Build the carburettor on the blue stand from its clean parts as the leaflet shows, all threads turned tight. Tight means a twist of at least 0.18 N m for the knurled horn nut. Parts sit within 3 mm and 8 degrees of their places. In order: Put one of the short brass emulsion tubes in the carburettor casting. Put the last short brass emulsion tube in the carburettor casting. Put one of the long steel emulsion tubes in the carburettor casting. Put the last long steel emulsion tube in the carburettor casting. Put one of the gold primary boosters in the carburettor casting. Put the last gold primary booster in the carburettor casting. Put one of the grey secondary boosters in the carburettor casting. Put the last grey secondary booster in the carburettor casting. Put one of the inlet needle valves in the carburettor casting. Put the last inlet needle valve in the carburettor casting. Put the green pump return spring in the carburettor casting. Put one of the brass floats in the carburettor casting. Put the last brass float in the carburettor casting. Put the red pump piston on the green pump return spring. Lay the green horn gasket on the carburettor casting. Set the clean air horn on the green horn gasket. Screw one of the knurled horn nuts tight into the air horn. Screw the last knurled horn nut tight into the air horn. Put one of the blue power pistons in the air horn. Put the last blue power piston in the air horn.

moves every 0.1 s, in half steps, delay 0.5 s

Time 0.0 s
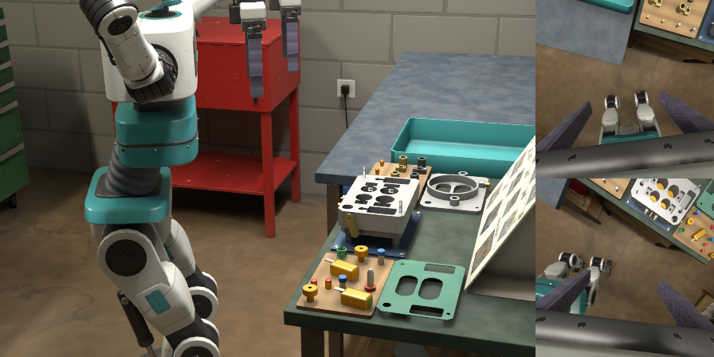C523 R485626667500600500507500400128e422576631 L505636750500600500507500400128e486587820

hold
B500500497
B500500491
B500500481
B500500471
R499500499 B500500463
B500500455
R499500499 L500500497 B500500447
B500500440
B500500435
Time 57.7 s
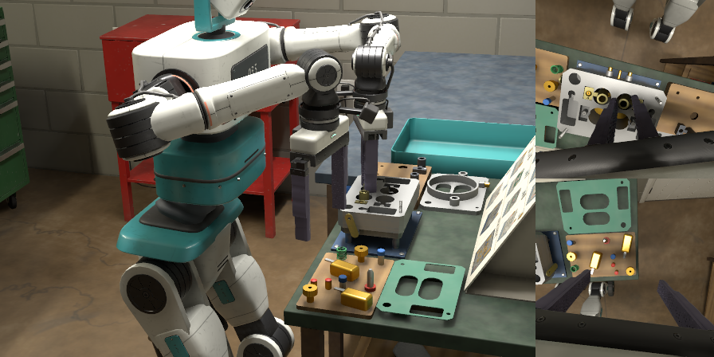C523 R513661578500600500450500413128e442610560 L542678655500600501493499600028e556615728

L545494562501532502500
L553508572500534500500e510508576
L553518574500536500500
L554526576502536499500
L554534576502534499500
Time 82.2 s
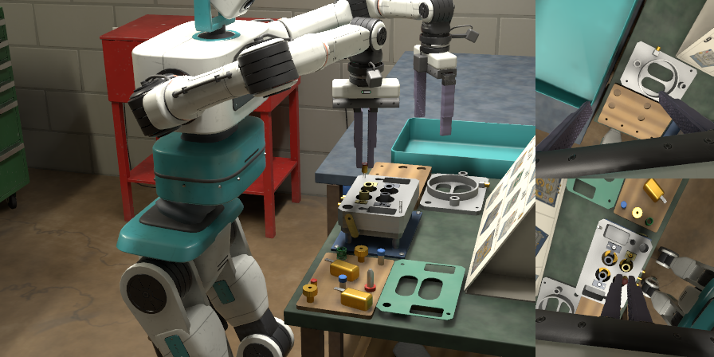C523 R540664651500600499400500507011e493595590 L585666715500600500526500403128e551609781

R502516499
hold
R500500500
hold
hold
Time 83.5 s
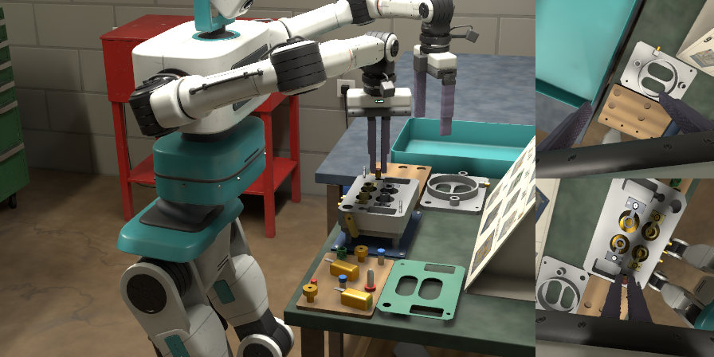C523 R548675668500600500400500507011e506600606 L585666715500600500526500403128e551609781

R500510500
R500510500
R500508500
hold
R500502500
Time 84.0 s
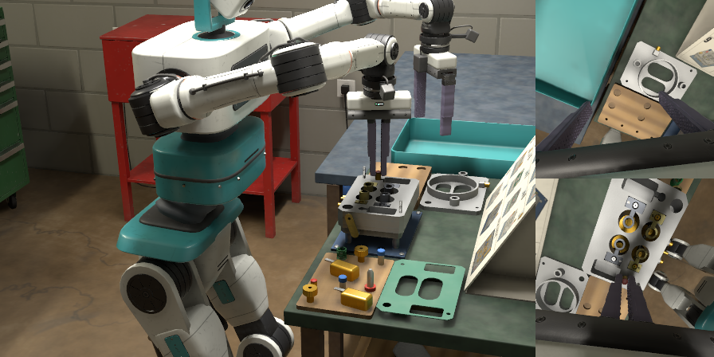C523 R548676667500600500400500507011e506601606 L585666715500600500526500403128e551609781

hold
hold
R500500500500500500510
R500500500500500500507
hold
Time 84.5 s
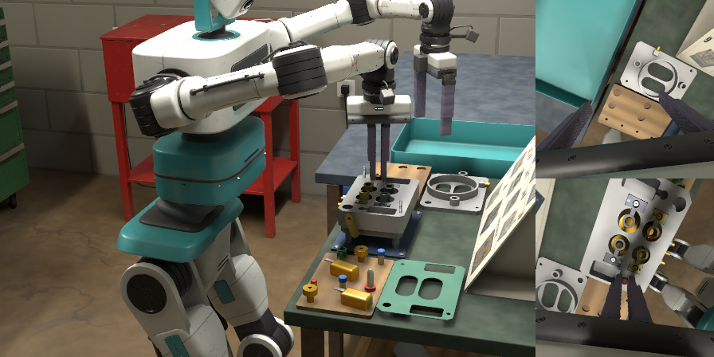C523 R548678667500600500400500507011e506602606 L585666715500600500526500403128e551609781

hold
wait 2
R500490500
R500474500
R499460498
R498450496500498500500
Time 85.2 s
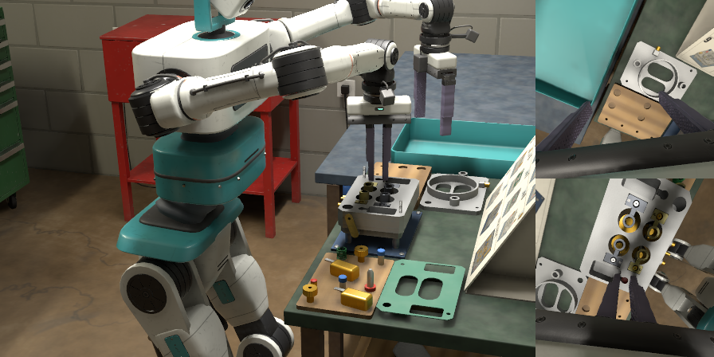C523 R548679667500600500400500507018e506602606 L585666715500600500526500403128e551609781

R491458478501494502506
R477476447498490501500
R464496422498488501500e458494432
R458508409500488500500e447502419
R456514406501488502500e440508418
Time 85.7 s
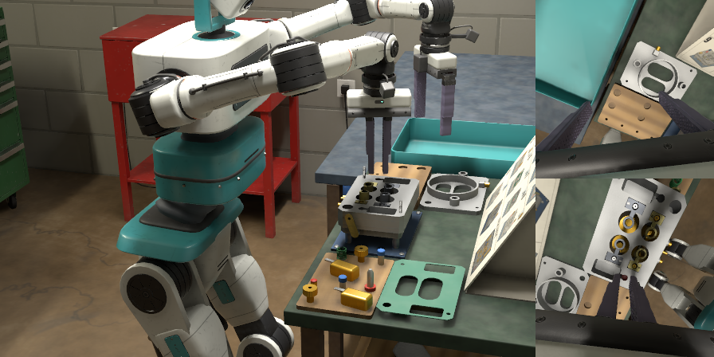C523 R548673667500600500400500507018e505599606 L585666715500600500526500403128e551609781

R455516404499488503500e438516422
R456520406498488501500e433522426
R456522406498490501500e427522432
R456524406499490503500
R456526406499488503500
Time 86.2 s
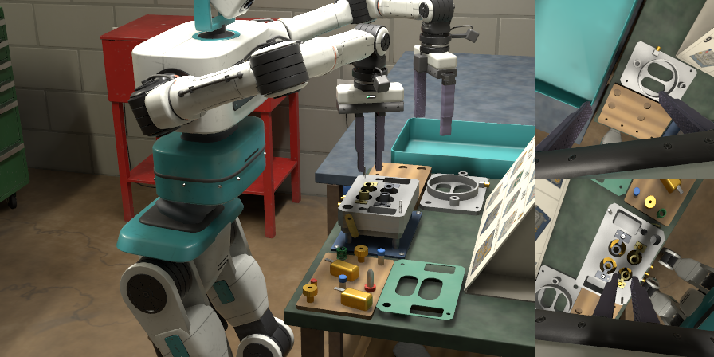C523 R541668652500600500400500497024e496597591 L585666715500600500526500403128e551609781

R456528406498488501500
R459528406500490500500
R458530409500490500500
R458536409498488501500e417528475
R460538413498488501500e424526483
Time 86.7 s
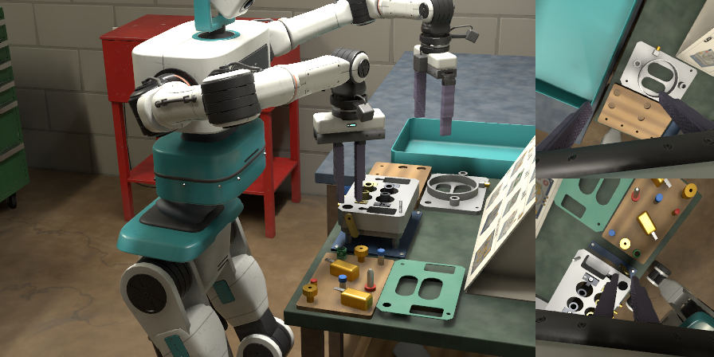C523 R528674625500600500401500486024e475603572 L585666715500600500526500403128e551609781

R464540422498488501500e436524490
R473538442498490501500e454520494
R487530471498494501500
R497522490
R501510497
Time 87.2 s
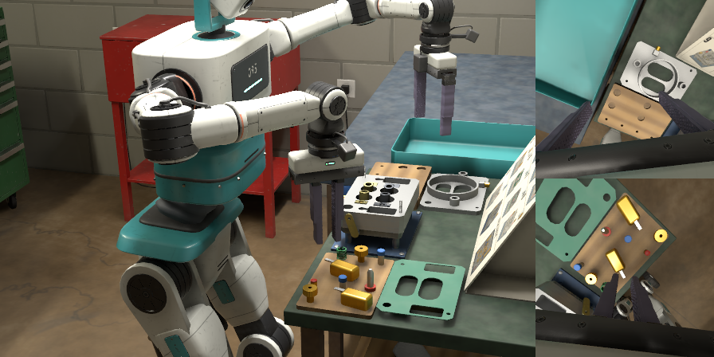C523 R516683599500600500403500475024e451613561 L585666715500600500526500403128e551609781

hold
hold
hold
hold
R500506500
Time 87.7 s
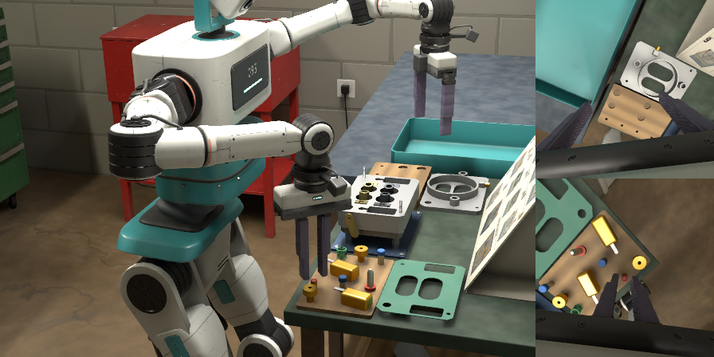C523 R510692587499600500405499468024e440618559 L585666715500600500526500403128e551609781

R500514500
R500516500
R500514500
hold
hold
R500500500500498500476
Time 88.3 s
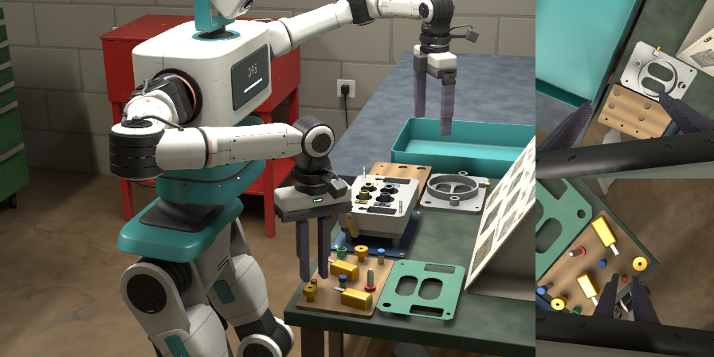C523 R510693587499600500405499468024e441618559 L585666715500600500526500403128e551609781

hold
hold
hold
hold
hold
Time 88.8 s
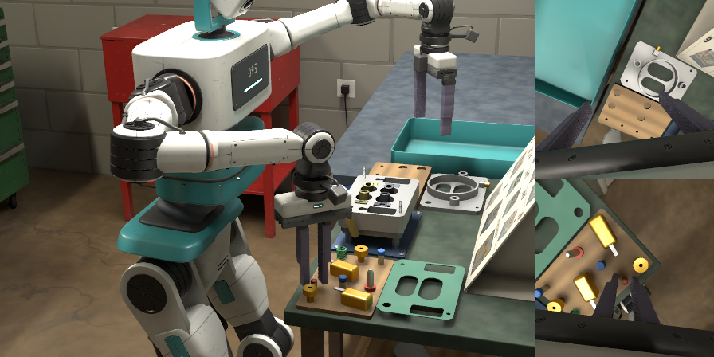C523 R510695587499600500405499468024e441619559 L585666715500600500526500403128e551609781

R501498502
R501484502
R504468507
R514450527
R527436549
R538438566
